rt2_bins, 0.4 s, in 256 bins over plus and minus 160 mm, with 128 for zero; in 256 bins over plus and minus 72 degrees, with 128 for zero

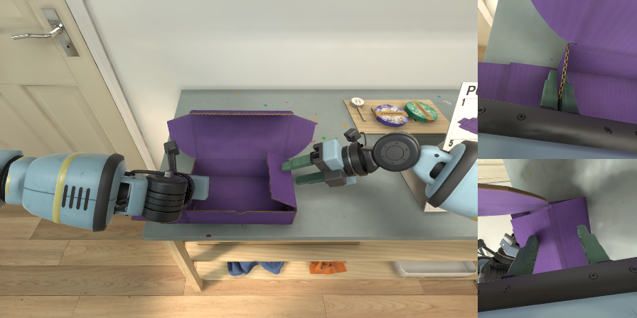R 516 -132 77, 21 75 -62, -2 -63 -77, 58. L 539 115 24, 69 -7 -72, -10 -100 0, 3. Base. Head 0 50. Camera 182 0 527, 65 0 -76, 0 -100 0

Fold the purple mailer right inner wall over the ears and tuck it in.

0 126 142 123 92 114 120 137 128 128 128 128 128 128 248 128 128 128 128 128
